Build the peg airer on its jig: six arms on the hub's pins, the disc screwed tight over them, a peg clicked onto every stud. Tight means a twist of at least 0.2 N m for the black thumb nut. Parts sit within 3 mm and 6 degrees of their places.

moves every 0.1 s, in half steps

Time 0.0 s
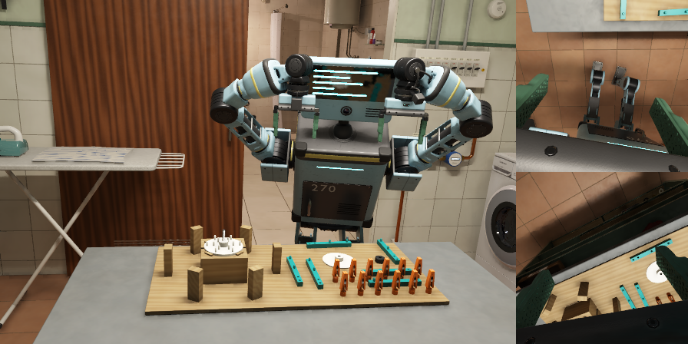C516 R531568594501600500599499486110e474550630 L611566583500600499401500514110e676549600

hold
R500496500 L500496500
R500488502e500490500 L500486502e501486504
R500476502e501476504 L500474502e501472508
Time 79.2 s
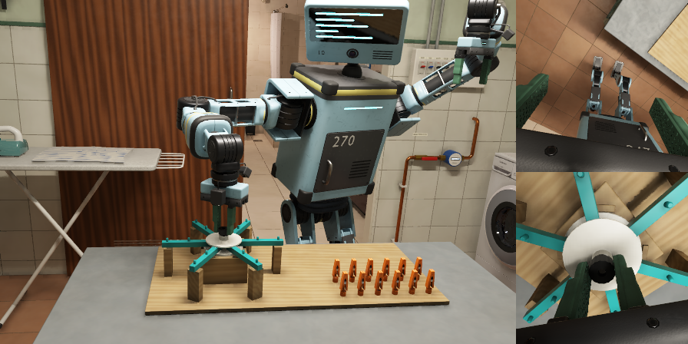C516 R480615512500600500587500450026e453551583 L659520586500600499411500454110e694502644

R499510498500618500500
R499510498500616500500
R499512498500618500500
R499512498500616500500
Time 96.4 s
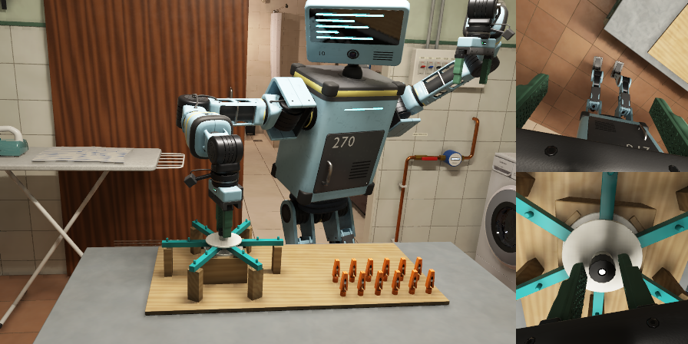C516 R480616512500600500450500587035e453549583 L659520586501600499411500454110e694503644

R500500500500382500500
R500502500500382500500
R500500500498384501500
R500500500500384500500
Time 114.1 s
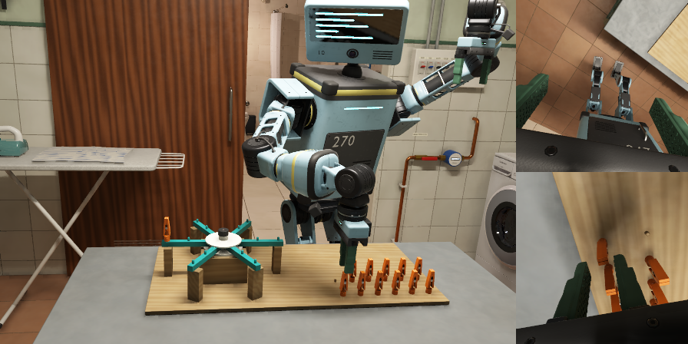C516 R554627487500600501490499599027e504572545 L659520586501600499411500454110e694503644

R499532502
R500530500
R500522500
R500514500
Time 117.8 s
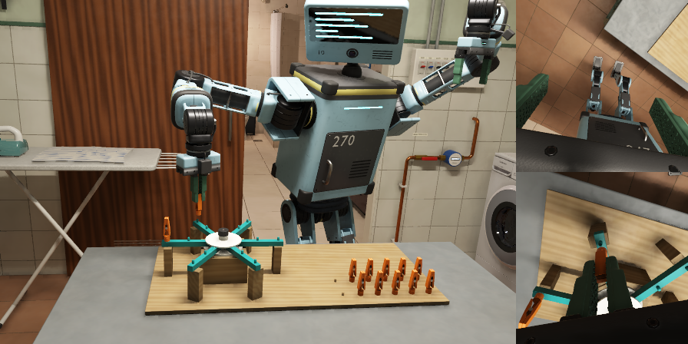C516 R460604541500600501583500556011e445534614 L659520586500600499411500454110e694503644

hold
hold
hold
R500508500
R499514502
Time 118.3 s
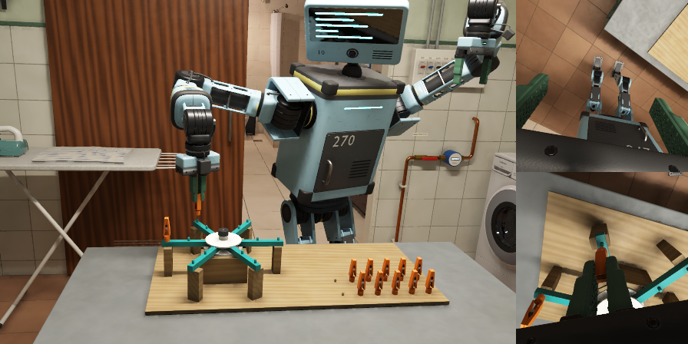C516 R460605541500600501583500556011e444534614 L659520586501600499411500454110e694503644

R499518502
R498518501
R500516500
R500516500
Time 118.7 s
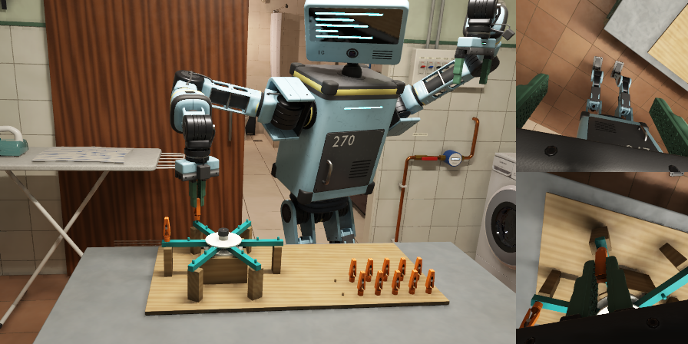C516 R460608541500600501583500556011e444534613 L659520586501600499411500454110e694503644

R502516499
R502518499
R502520499
R500522500
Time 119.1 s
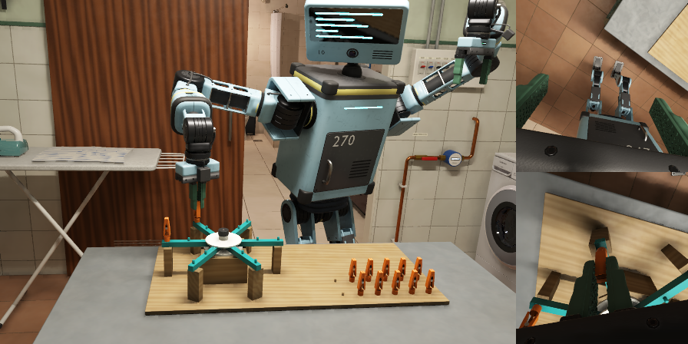C516 R460610541499600500583501556011e444534613 L659520586500600499411500454110e694503644

R502516499
hold
R502506499
R500498500
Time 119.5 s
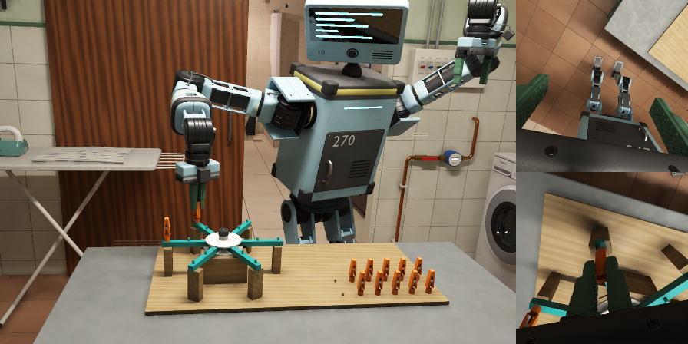C516 R460610541499600500583501556011e445534613 L659520586500600499411500454110e694503644

R500496500
hold
hold
hold
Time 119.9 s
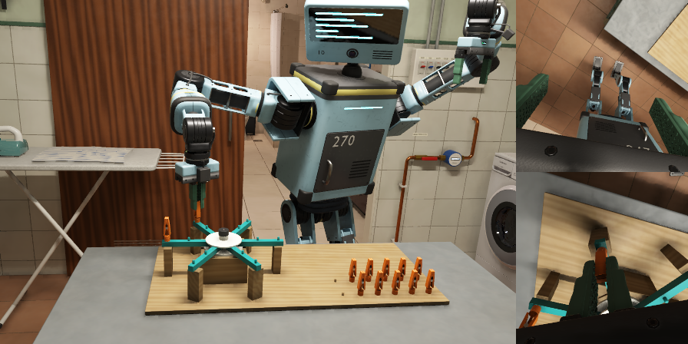C516 R460610541500600501583500556011e445534613 L659520586501600499411500454110e694503644

R500498500
R500496500
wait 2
R500498500
hold
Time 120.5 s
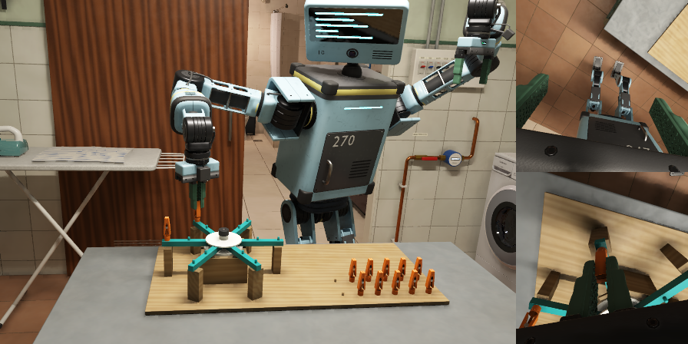C516 R460609541500600501583500556011e445534613 L659520586501600499411500454110e694503644

hold
R500502500
R500506500500502500516
hold
R500502500500500500500
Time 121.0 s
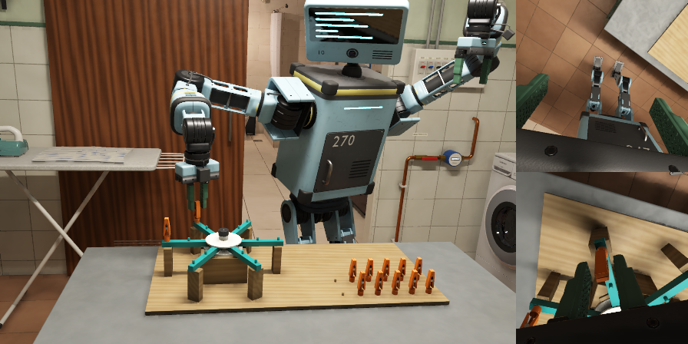C516 R460610541500600501583500555027e445534613 L659520586501600499411500454110e694503644

hold
hold
hold
R501482502
R502466499
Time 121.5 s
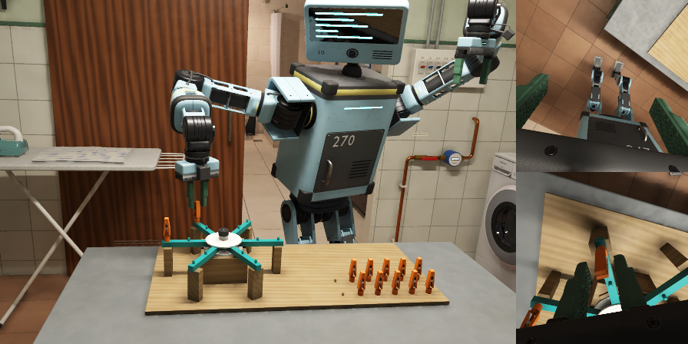C516 R460608541500600500583500556027e445534613 L659520586501600499411500454110e694503644

R508460498500498500500e499502504
R517462495500494500500
R536470488500488500500
R553482481500484500500
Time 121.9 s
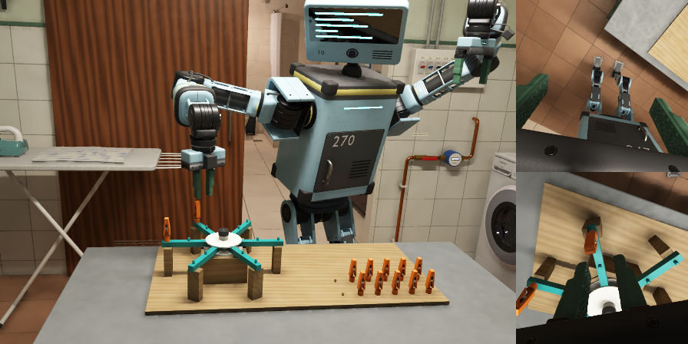C516 R466600539500600500579500561027e445534613 L659520586501600499411500454110e694503644

R572494474500480500500
R585500470500474500500
R595508468500470500500
R601514466500470500500
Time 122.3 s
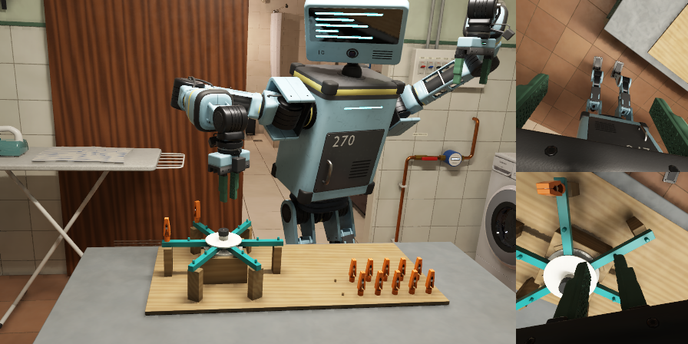C516 R485601532500600500566500575027e446538601 L659520586501600499411500454110e694503644

R603520466500470500500
R603524466500470500500
R602526464500470500500
R602528464499470498500
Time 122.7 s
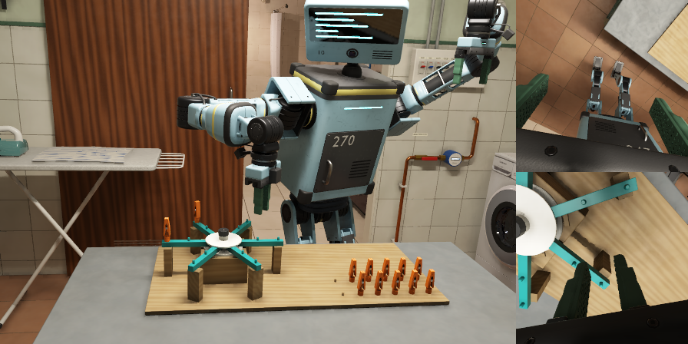C516 R507606524500600501547500588027e453549582 L659520586501600499411500454110e694503644

R603530466499470498500
R603532466500470500500
R603532466500470500500e569548427
R601534466500470500500
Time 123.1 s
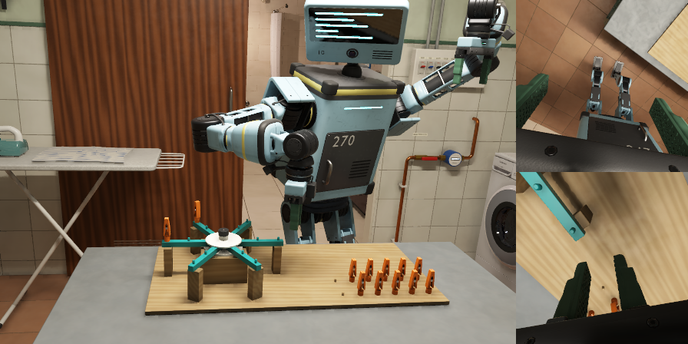C516 R529613517500600501526499597027e466561565 L659520586501600499411500454110e694503644

R603532466498468501500
R603532466498468501500
R599530467499470498500
R593530468499474498500
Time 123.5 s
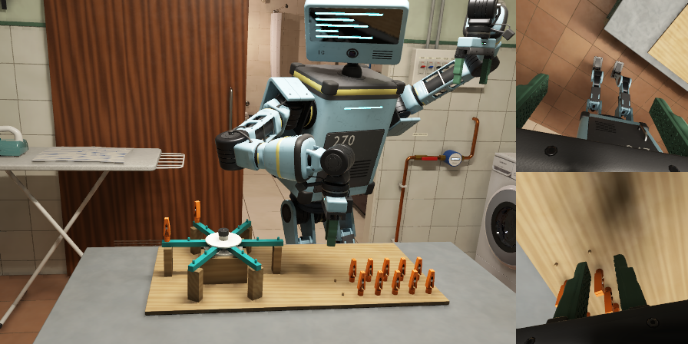C516 R551620509500600501503499600027e485570553 L659520586501600499411500454110e694503644

R576526473498478501500
R561524479498482501500
R542520486499488498500
R525514491499492498500
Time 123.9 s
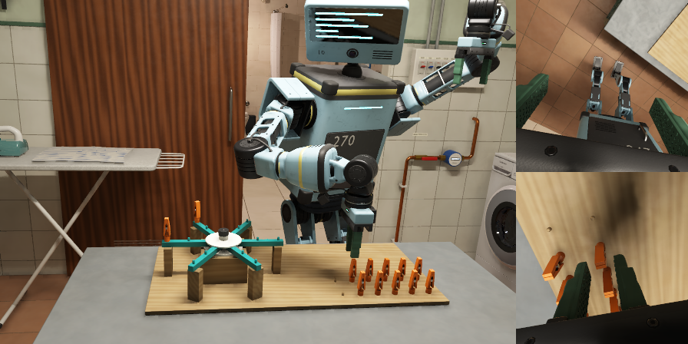C516 R563625505500600501491499600027e498574547 L659520586501600499411500454110e694503644

R510508497
R502502499
hold
hold
R502514499
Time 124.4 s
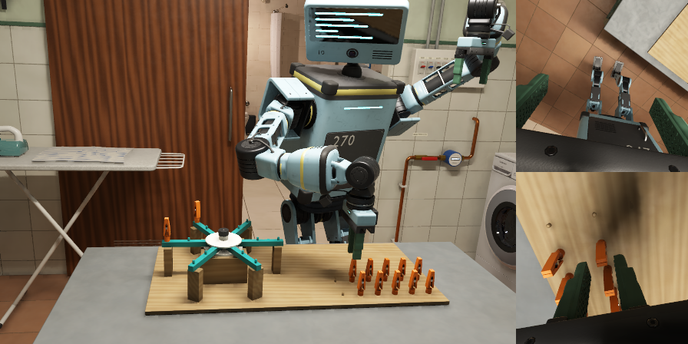C516 R563626505500600501490499599027e499574547 L659520586501600499411500454110e694503644

R502528499
R502532499
R500528500
R500522500
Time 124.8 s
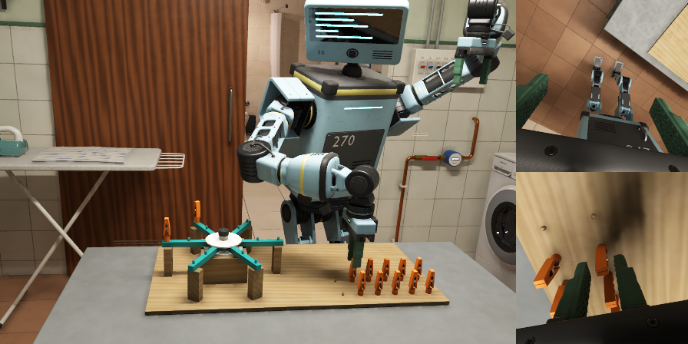C516 R564632505500600501490499599027e500576548 L659520586501600499411500454110e694503644

R500514500
R500506500
hold
R500500500500500500473
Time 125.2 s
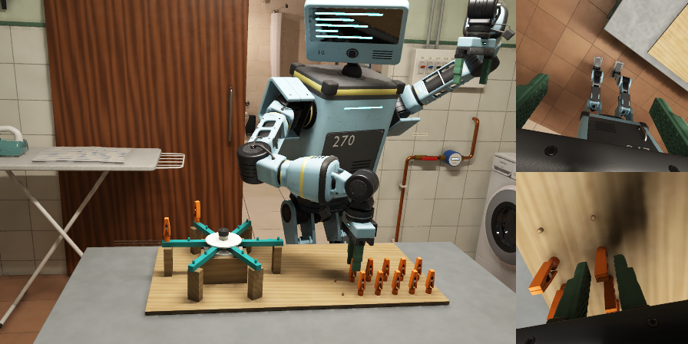C516 R564634505500600500490499599027e500577548 L659520586501600499411500454110e694503644

R500500500
hold
hold
hold
hold
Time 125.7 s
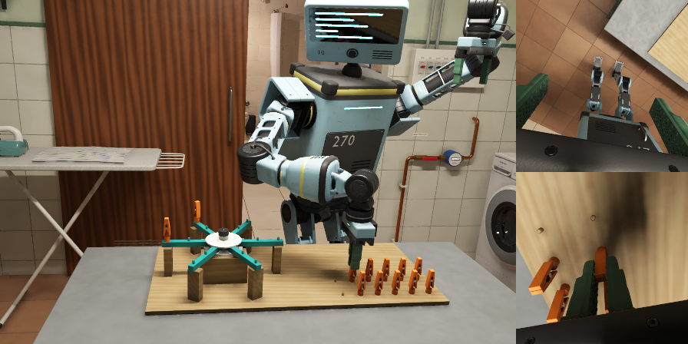C516 R564634505500600501490499599011e500577548 L659520586501600499411500454110e694503644

R500482500
R498464501
R487454499
R475452501
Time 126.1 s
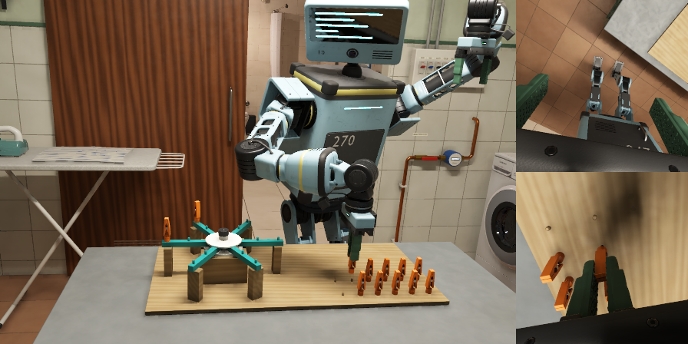C516 R562626505500600500490500599011e499575548 L659520586500600499411500454110e694503644

R451452503
R430456503
R410460504
R398462505
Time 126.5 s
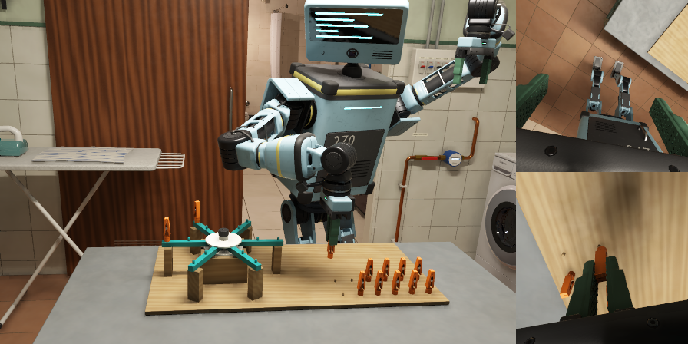C516 R546617506500600500490500600011e487569551 L659520586500600499411500454110e694503644

R393464504
R391466505501502502500
R391466505
R393464504
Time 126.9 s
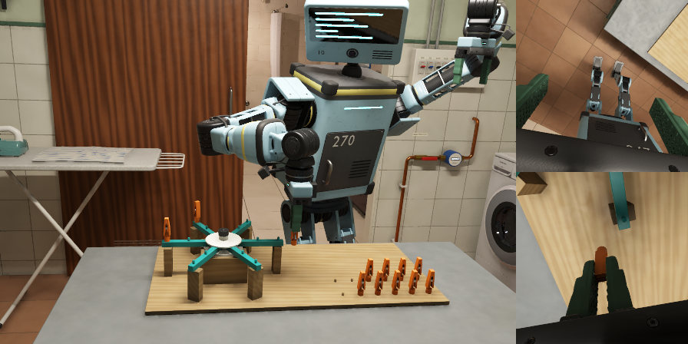C516 R522609507500600500491500600011e471563561 L659520586500600499411500454110e694503644

R393464504
R391466505
R393470504500502500500
R393474504
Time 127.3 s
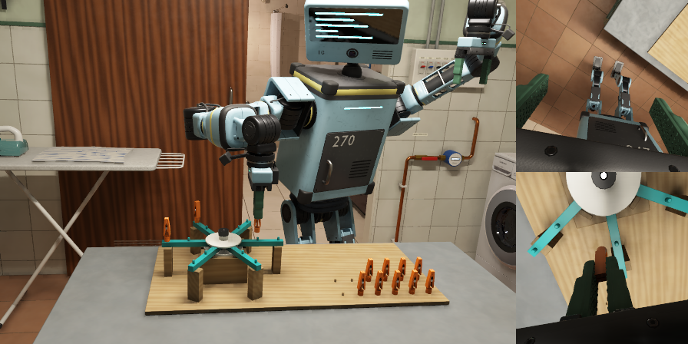C516 R498602508500600500492500600011e460555572 L659520586500600499411500454110e694503644

R395482504
R393486502
R393496504
R393504504501502502500
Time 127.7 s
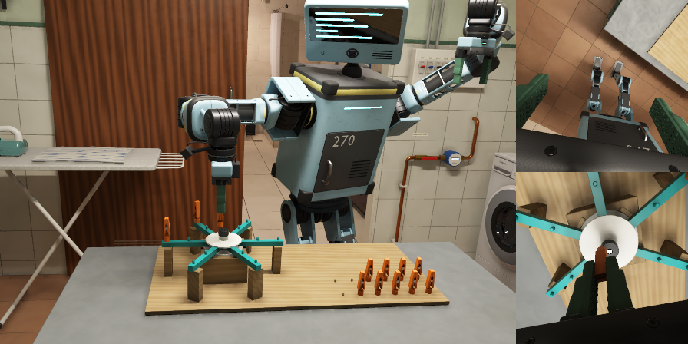C516 R475599509500600500492500600011e453549582 L659520586500600499411500454110e694503644

R405514503
R422520503e490496517
R442522501
R465518501
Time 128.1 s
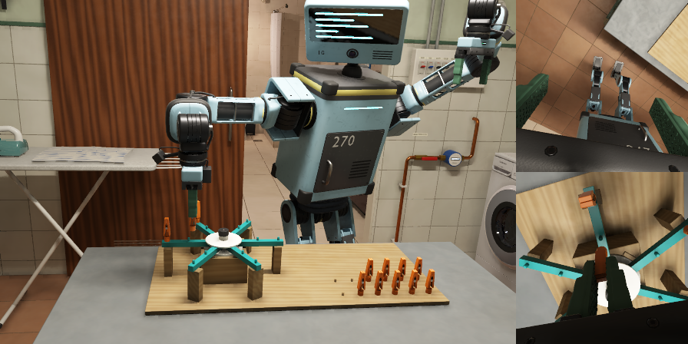C516 R460604510499600501492499600011e451547586 L659520586501600499411500454110e694503644

R484512502
hold
hold
hold
R499506498
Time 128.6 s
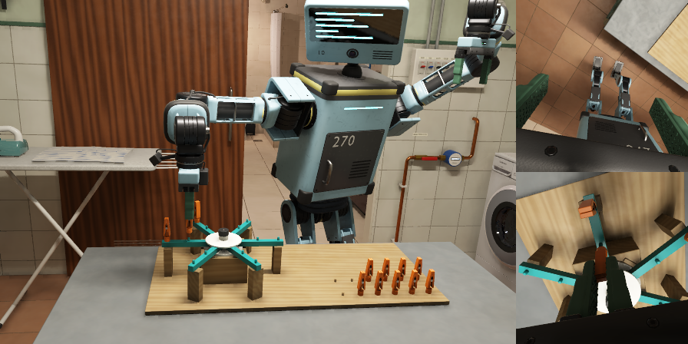C516 R459605510499600500493500600011e451547586 L659520586501600499411500454110e694503644

R499514496500498500500
R499518498
R500518500
R500514500
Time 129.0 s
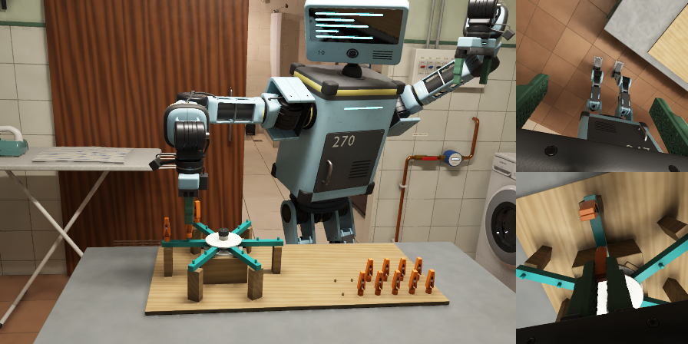C516 R458608510499600500492499600011e451547586 L659520586501600499411500454110e694503644

R500512500
R500514500
R500518500
R500520500
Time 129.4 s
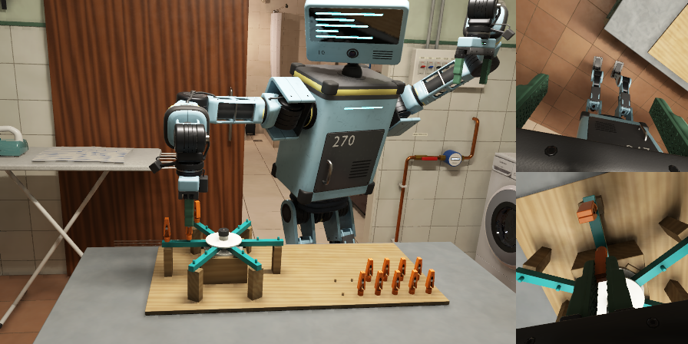C516 R458609510499600500492500600011e451548586 L659520586500600499411500454110e694503644

R500522500
hold
hold
R500504500
R500496500
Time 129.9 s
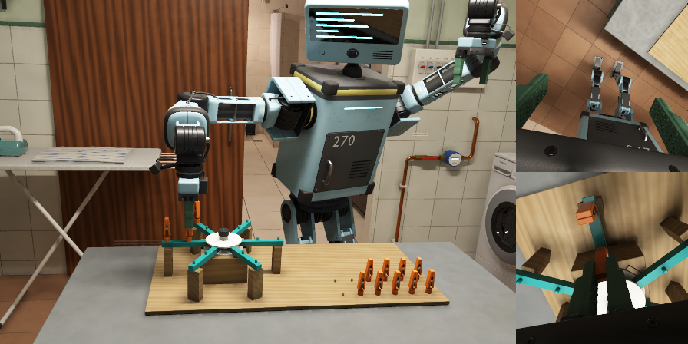C516 R458610510499600500492500600011e451548586 L659520586500600499411500454110e694503644

R500494500
R500494500
hold
hold
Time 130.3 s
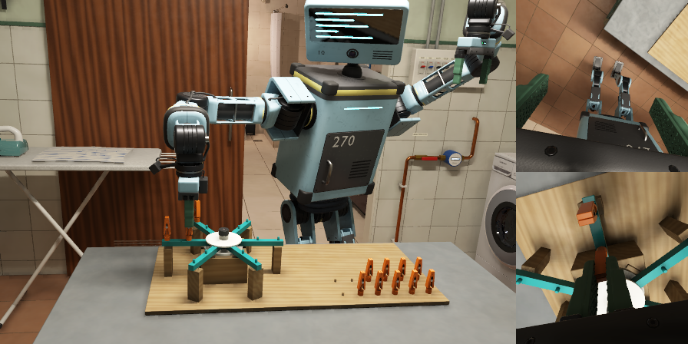C516 R458610510499600500492500600011e451548586 L659520586501600499411500454110e694503644

hold
R500502500
R500504500500500500516
R500504500
